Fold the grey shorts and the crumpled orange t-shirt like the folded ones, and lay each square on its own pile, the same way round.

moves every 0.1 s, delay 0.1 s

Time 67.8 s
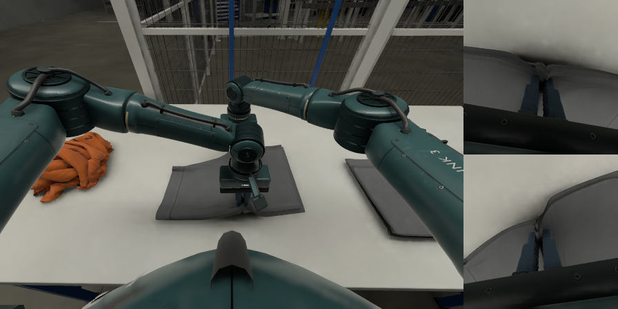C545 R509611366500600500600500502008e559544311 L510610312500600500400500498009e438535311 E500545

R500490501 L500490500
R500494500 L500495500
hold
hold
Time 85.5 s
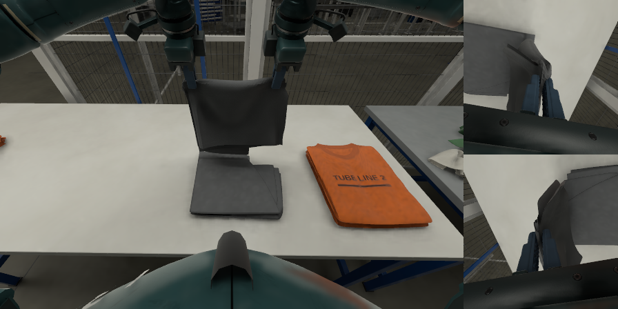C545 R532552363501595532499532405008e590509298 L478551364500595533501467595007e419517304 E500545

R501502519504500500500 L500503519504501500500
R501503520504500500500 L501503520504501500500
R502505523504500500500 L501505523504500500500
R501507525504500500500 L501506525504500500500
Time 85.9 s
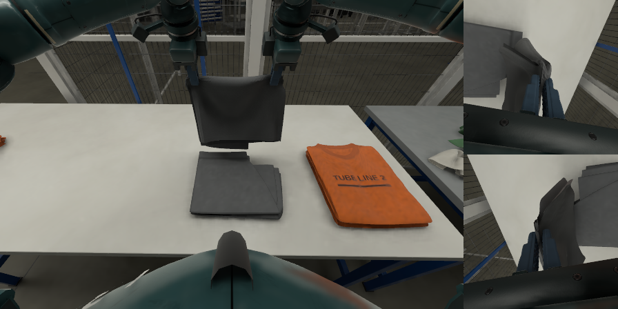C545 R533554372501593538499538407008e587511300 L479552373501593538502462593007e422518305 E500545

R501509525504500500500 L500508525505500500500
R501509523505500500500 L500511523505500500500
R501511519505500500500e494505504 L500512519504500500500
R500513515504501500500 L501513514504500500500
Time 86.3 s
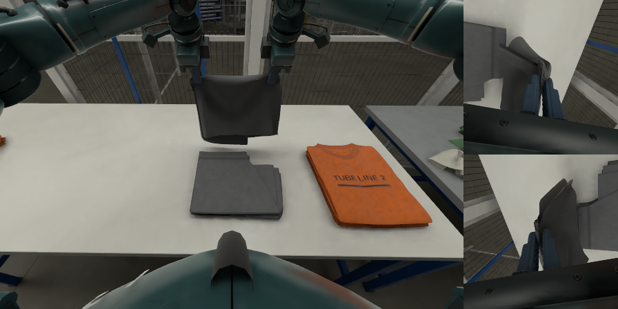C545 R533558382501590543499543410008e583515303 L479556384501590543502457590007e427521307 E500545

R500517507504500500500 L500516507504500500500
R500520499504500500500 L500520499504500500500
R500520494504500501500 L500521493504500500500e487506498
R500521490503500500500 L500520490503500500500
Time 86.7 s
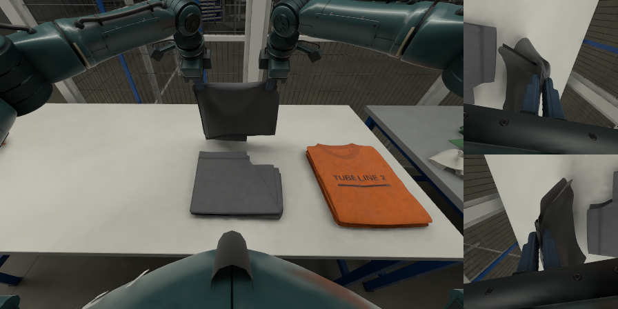C545 R533565386501588548499548412008e583518304 L479564387501588548501452588007e426525308 E500545

R500519487503500500500 L499519487503500500500
R500517484 L499519484
R500516481502500500500 L500516481502500500500
R500517480502500500500e512500495 L500516480503500500500
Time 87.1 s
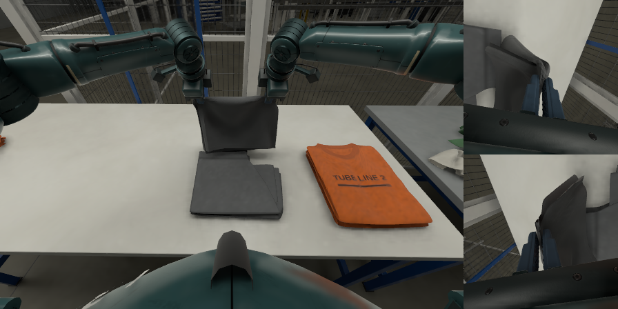C545 R533574380501585552499552415008e589521302 L479573382501586552501448586007e420528307 E500545

R500517480502500500500e511500495 L500516480
R500516481503500500500e510503496 L500516481502500500500
R500516482503500500500e510504496 L500516481503500500500
R500516482503500500500e508504497 L500516482503500500500
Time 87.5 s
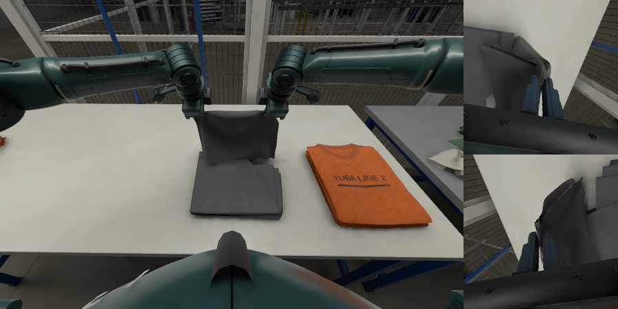C545 R533581372501583555499555417008e594522300 L479580373501583555501445583007e414530305 E500545

R500516482503500500500e507503497 L500516482503500500500
R500516482503500500500e506505498 L500516482503500500500
R500514483503500500500 L499515483503500500500
R500515483503500500500 L500514483503500500500
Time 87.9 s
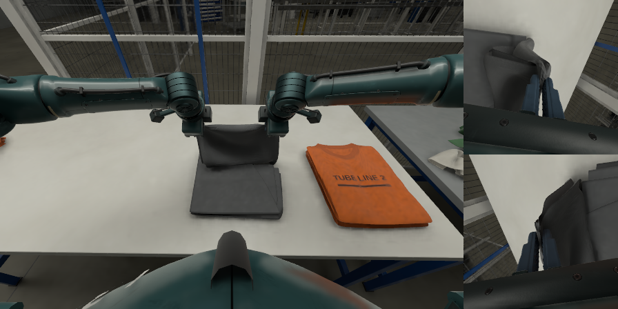C545 R533588364501581559499559420007e597523299 L479587365501581559501441581007e410533303 E500545

R500515483503500500500 L500514483502500500500
R501514483502500500500 L500514483502500500500
R501513484502500500500 L500514483503500500500
R500514484503500500500 L500514484503500500500e498505499
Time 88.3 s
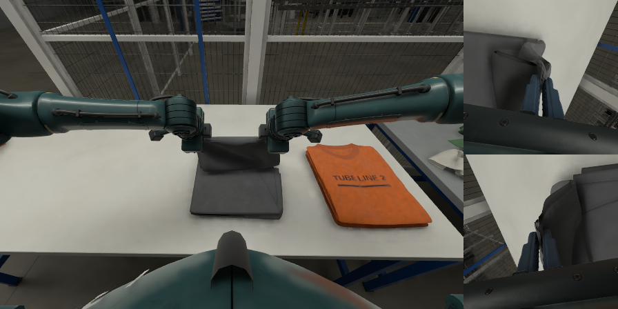C545 R533595356501578563499563422007e600527298 L479593358501578562501438578007e408537302 E500545

R500514485503500500500 L500513485503500500500
R500513485503500500500 L500512485503500500500
R500513485503501500500 L499512485503500501500
R500512486503501500500 L499512486503500501500
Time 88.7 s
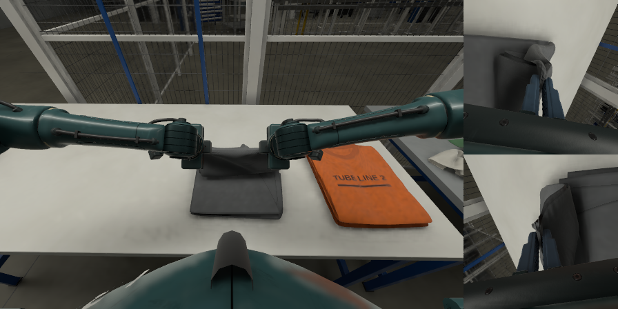C545 R533601349501575566499566425007e601531298 L479599351501575566501434575007e407540302 E500545

R500511487503500500500e497505502 L500512487503500500500
R500511487503500500500e497506502 L500511487503500500500
R500511488503500499500 L500511487503500500500
R500512488502500500500 L500511487502500500500
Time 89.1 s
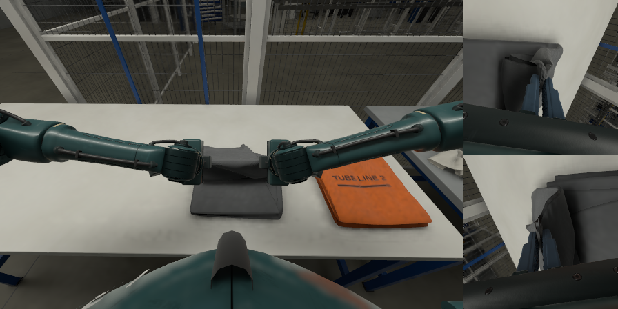C545 R533606344501572570498570428007e600534299 L479605345501572570501430572007e406544302 E500545

R500511489503500500500 L500510488502500500500
R500510488503500500500 L500510488503500500500
R500509489503500500500 L500509489503500500500
R500510489503500500500 L500510489503500500500
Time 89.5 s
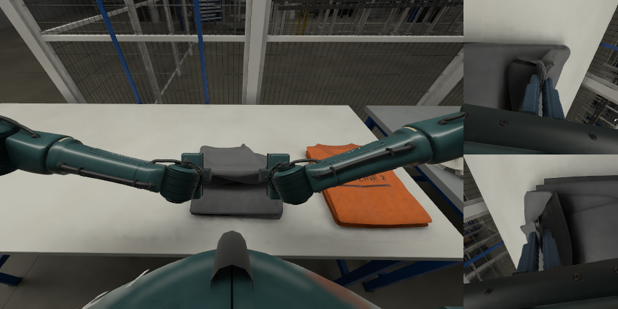C545 R533611338501569573499573431007e599539300 L479609339501569572501428569007e407548301 E500545

R500510489 L499510490503500500500
R500509490502500500500 L500509490502500500500
R500509490503500500500 L500508490502500500500
R500509490503500500500 L500509489502500500500
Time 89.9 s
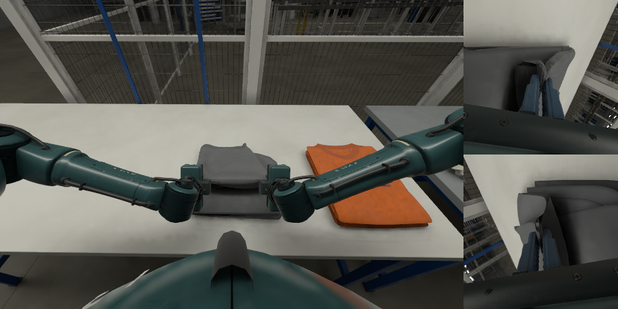C545 R533615333501566575499575434007e599544300 L479613335501566575501425566007e408553301 E500545

R500509490502500500500 L499509490503500500500e504506501
R500508491502500500500 L500509491e504506501
R500505495 L500504494501500500500
hold
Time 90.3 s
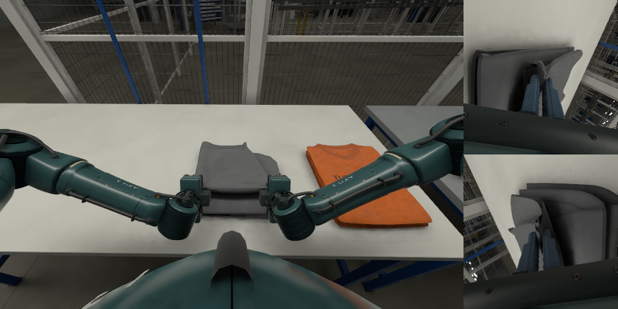C545 R533619329501563577499577437007e597549301 L479617331501563577501423563007e409556301 E500545

hold
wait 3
L499501501
hold
L500500500
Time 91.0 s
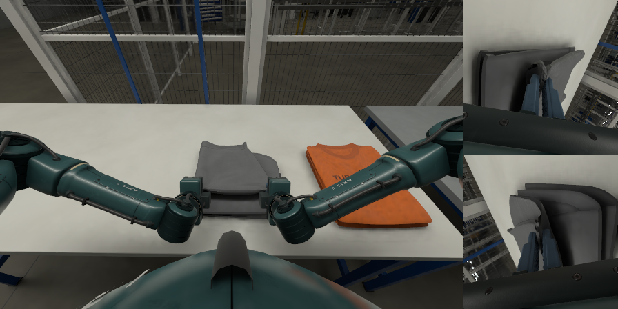C545 R533619329501563578499578437007e597549301 L478618330501563578501422563007e409557301 E500545

hold
hold
R500501498501500500500 L500502497501500500500
R500503495502500500500 L500504495
R500505493e493504502 L500505493502500500500
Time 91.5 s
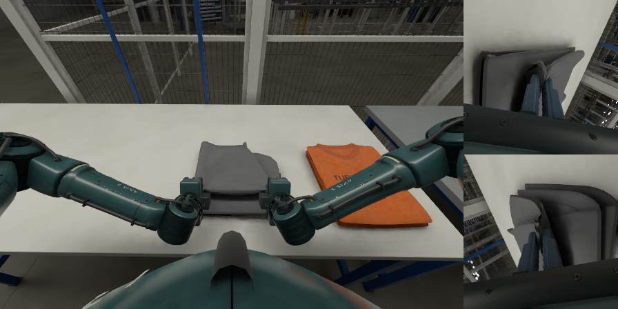C545 R533619328501562578499578438007e597549301 L478618329502562578501422562007e409557301 E500545

R499505492502500500500e494506502 L499505492
R499505491502500500500e497512499 L499505491502500500500
R500506490502500500500e500515497 L500506490502500500500
R501506490502500500500e501517495 L500506489502500500500
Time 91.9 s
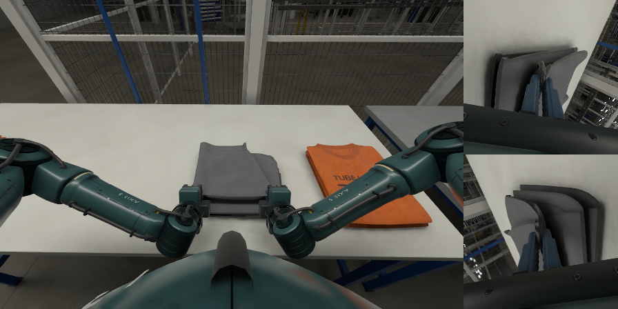C545 R533622325501560580499580440007e595553301 L478620326502560580501420560007e410560301 E500545

R500506490502500500500e500516496 L500506490502500500500
R500505490e499512497 L500505491
R500504491501500500500 L500504491501500501500
R500504492 L500504491
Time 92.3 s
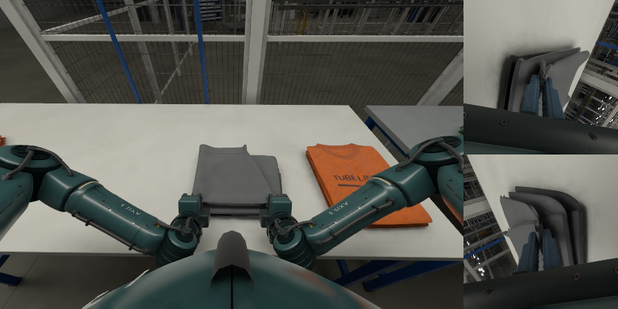C545 R533624320501558581499581442007e596559299 L478623322501558581501419558007e411564300 E500545

R500504493501500500500e501511496 L500503492
R500502495 L500501496
L500501498500500500500
hold
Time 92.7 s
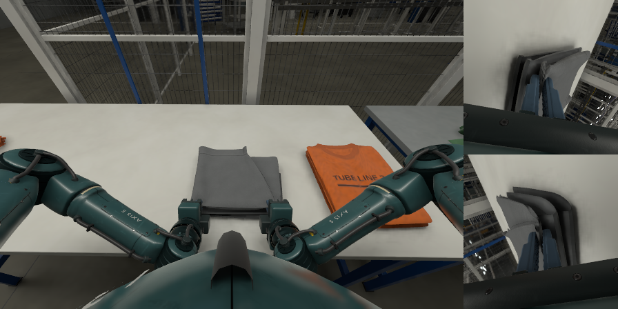C545 R532625318501557582499582443008e596563298 L478624319501557582501418557007e412566300 E500545

hold
R500499501499500500505 L500499501500500500506
R500498501499500500511 L500498501500500500512
R500497501 L500498501
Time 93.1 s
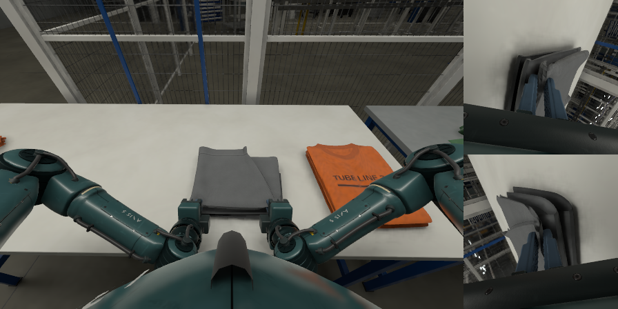C545 R532625318501557582499582443009e596563298 L478624319501557582501418557012e412566300 E500545

R500497502500500500510 L500499501499500500510
R500497502 L500497501
R500498501 L500499500
R500498501 L500499501
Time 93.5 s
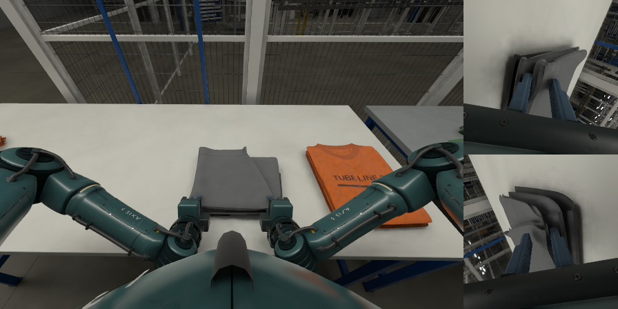C545 R533624319501557582499582443028e596562298 L478622320501557582501418557028e412565300 E500545

hold
hold
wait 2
R500500494497500500503 L500500494497500500503
R500499487493500500504 L500500487494500500504
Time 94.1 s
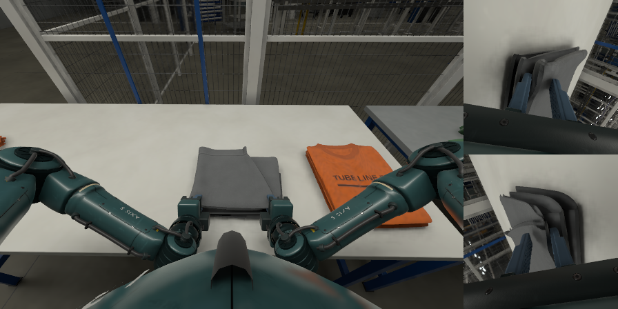C545 R533623319501557582499582443028e596561298 L478622320501558582501418558028e412564300 E500545

R500498487492500500500 L499499487492500500500
R500498491492500500500 L499498491491500500500e496492501
R500497494491500500500 L500496494490500500500
R500495496490500500504 L500494496490500500504
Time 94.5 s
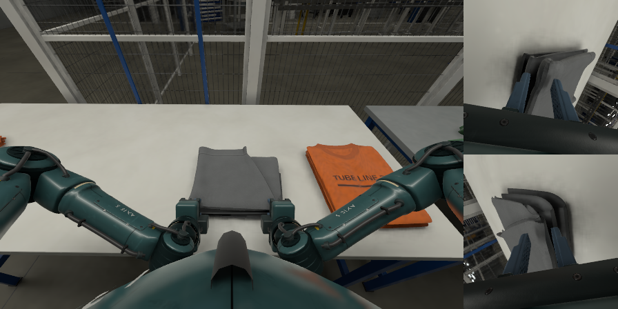C545 R532623314501566575499575434032e598560298 L478621315501566575501425566032e410563300 E500545

R500492497489500500500 L500492496489500500500
R500490497488500500500 L500491496488500500500
R500489496487500500500 L500489497488500500500
R500487497487500500504 L500488498488500501504
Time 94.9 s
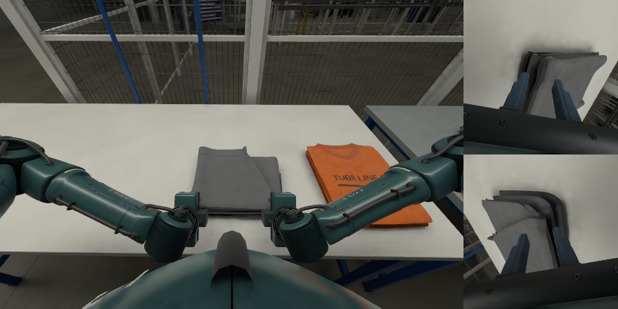C545 R532619312501578563499563422036e601554297 L478618313501578562501438578036e407558300 E500545

R500486498488500500500e506480499 L500487499488500501500
R500486500489500500500 L500486500488500500500
R500485501489500500500 L500485501489500500500
R500484502489500500504 L499484502490499500504
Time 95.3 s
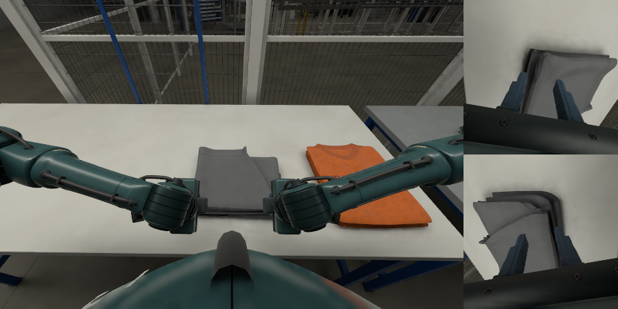C545 R532614311501588547498547412040e604547297 L478612313501588547502453588040e405551300 E500545

R500483504490500500500 L500484504490499500500
R500483505490500500500 L500484505489500500500
R500483505490500500500 L500484506490500500500
R500483506491500500504 L500485506491500500503
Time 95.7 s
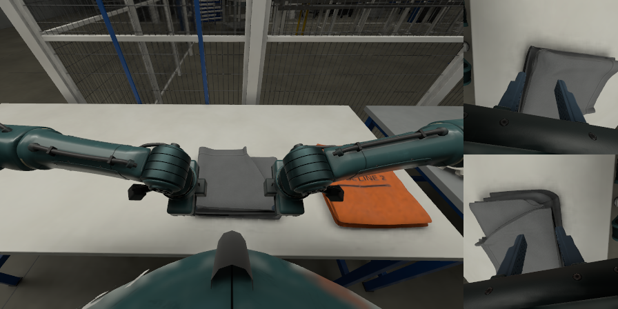C545 R532606313500595532498532405044e606540295 L478605314501595532501468595044e403546300 E500545

R500484506492500500500 L500485506492500500500
R500485506492500500500 L500486507492500500500
R500485507492500500500 L500486507492500500500
R500486507493500500500 L500487507493500501503
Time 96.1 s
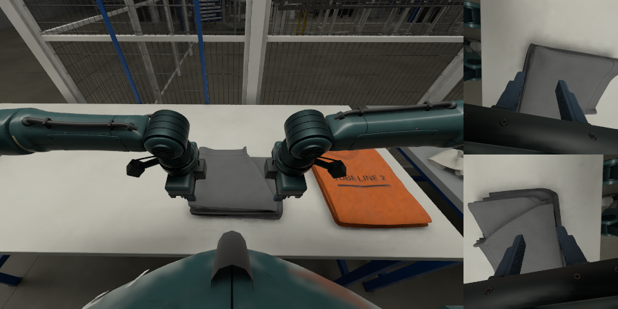C545 R532600315500598521498521402048e606536295 L478599316501598521502479598047e403542300 E500545

R500487507494500500500 L500488507494500501500
R500488506495500500503 L500489506495500500500
R500493503497500500500 L500493504497500500500
R500498501 L500498501
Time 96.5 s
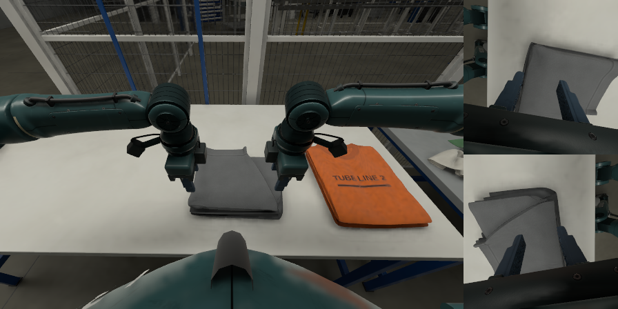C545 R532593318500600510498510400048e605534296 L478593320500600510502490600050e404539300 E500545

hold
hold
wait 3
B500501500
B500503500
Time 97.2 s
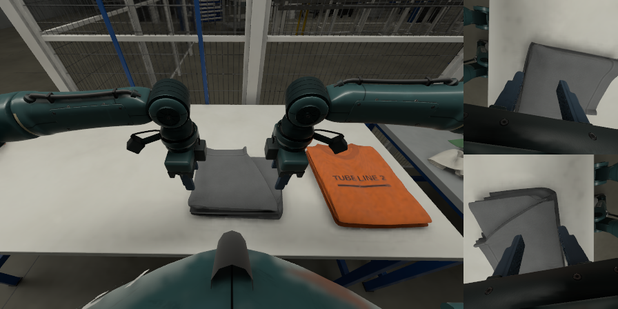C545 R532592319500600509498509400051e605533296 L478592320500600509502491600050e405539301 E500545

B500504500
B501506500
B501507500
B500508500
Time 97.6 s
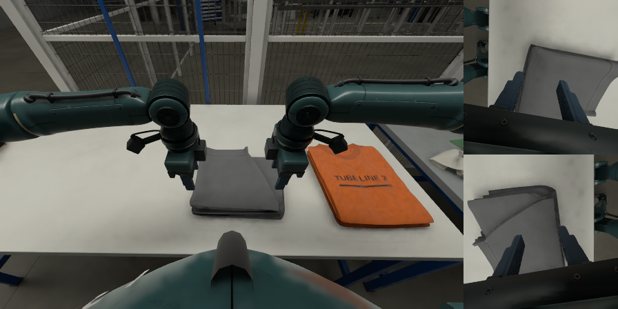C545 R532592319500600509498509400051e605533296 L478592320500600509502491600050e404539301 E500545

B500509500
B501511500
B501512500
B501513500
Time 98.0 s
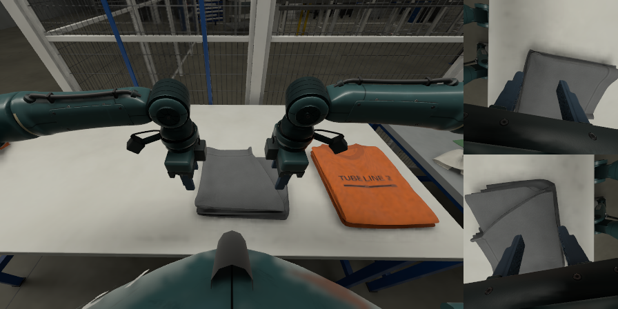C545 R532592319500600509498509400051e605533296 L478592320500600509502491600050e404539301 E500545

B501514500
B501516500
B501517500
B501518500
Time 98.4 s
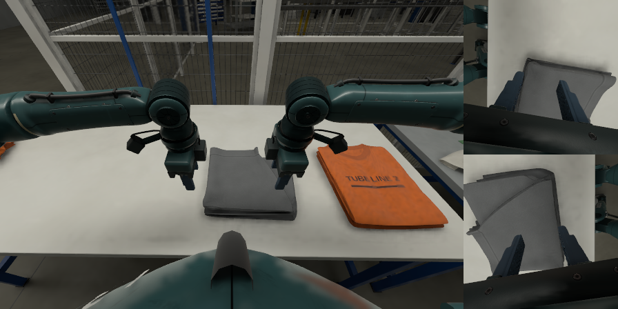C545 R532593319500600509498509400051e605533296 L478592320500600509502491600050e404539301 E500545

B501519500
B501521500
B502522500
B502523500
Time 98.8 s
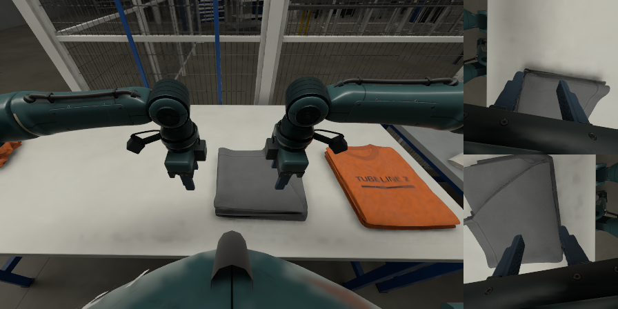C545 R532592319500600509498509400051e605533296 L478592320500600509502491600050e404539301 E500545

B502524500
B501525499
B501526499
B502527500
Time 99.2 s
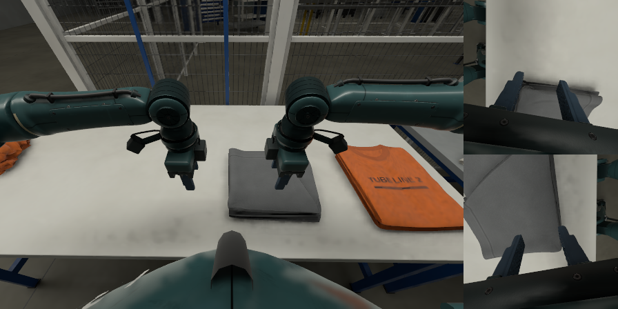C545 R532593319500600509498509400051e605533296 L478592320500600509502491600050e404539301 E500545

B502528500
B502529500
B502530500
B502531500
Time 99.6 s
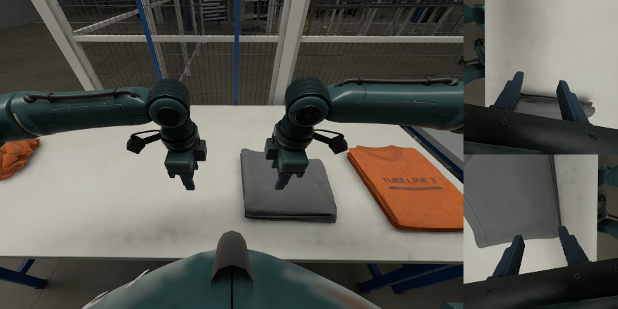C545 R532593319500600509498509400051e605533296 L478592320500600509502491600050e404539300 E500545

B502532500
B502533500
B502533500
B503534500
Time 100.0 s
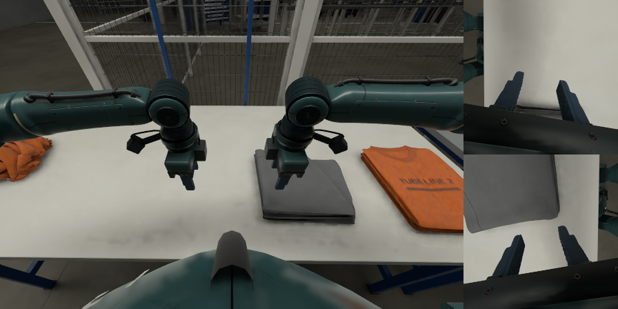C545 R532592319500600509498509400051e605533296 L478592320500600509502491600050e405539301 E500545

B503535500
B502536500
B502536500
B502537499
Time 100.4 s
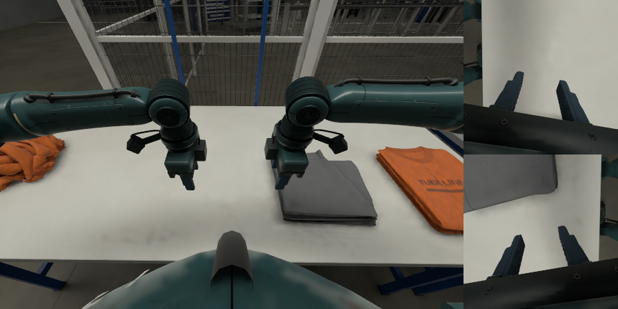C545 R532593319500600509498509400051e605533295 L478592320500600509502491600050e405539300 E500545

B503537499
B503538500
B503538500
B502539500
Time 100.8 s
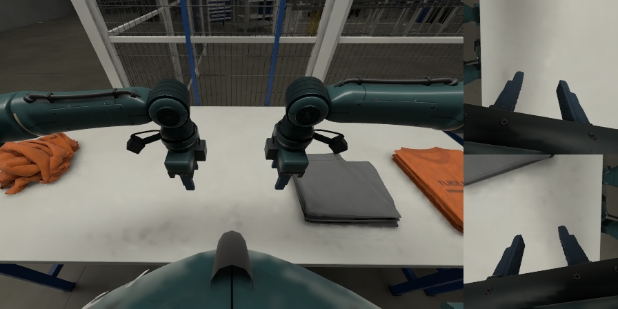C545 R532593319500600509498509400051e605533296 L478592320500600509502491600050e404539301 E500545

B502539500
B503540500
B503540500
B503540500
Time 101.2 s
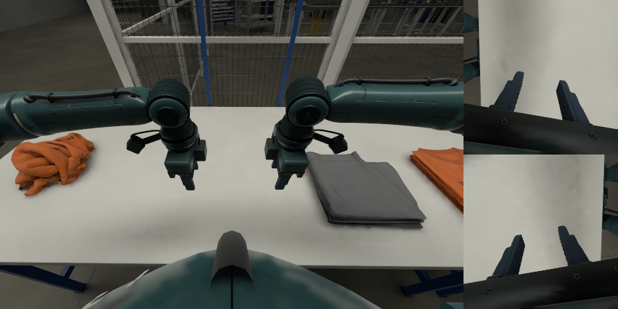C545 R532592319500600509498509400051e605533296 L478592320500600509502491600050e405539301 E500545

B502540500
B502540500
B503541499
B503541499
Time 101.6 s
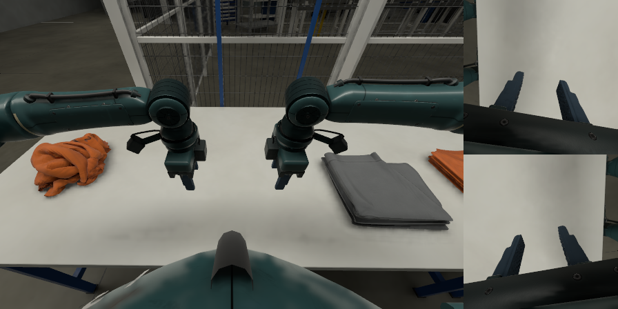C545 R532592319500600509498509400051e603533296 L478592320500600509502491600050e402539301 E500545

B503540500
B503540500
B503541500
B502541500
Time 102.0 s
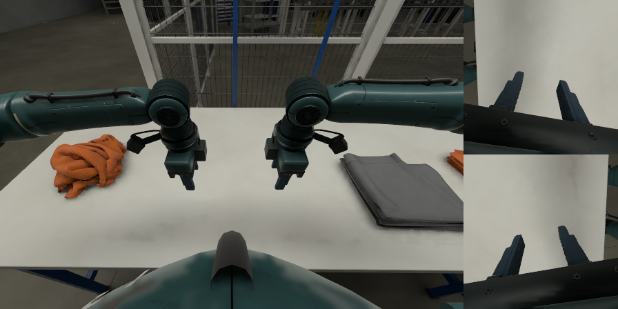C545 R532592319500600509498509400051e605533296 L478592320500600509502491600050e404539301 E500545

B502540500
B503540500
B503540500
B503539500
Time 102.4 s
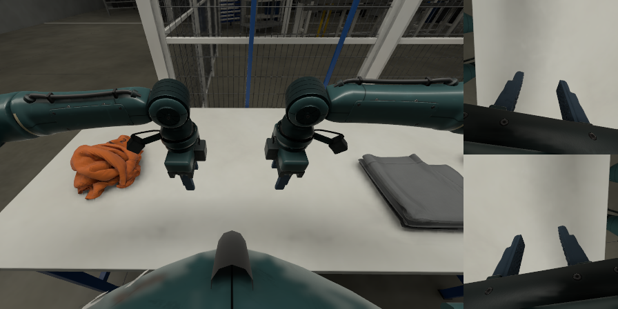C545 R532592319500600509498509400051e603533296 L478592320500600509502491600050e402539301 E500545

B502539499
B502539499
B503539500
B503538500
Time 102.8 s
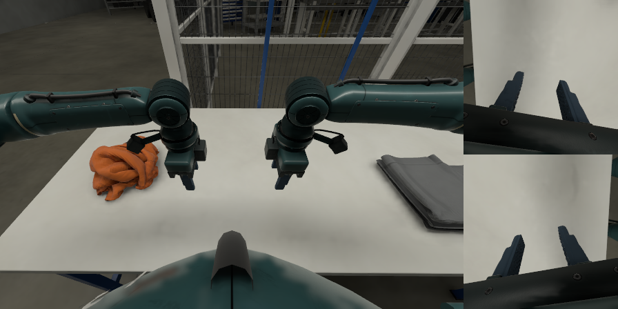C545 R532592319500600509498509400051e605533296 L478592320500600509502491600050e404539301 E500545

B502537500
B502537500
R500499500 B503537500
B503537500
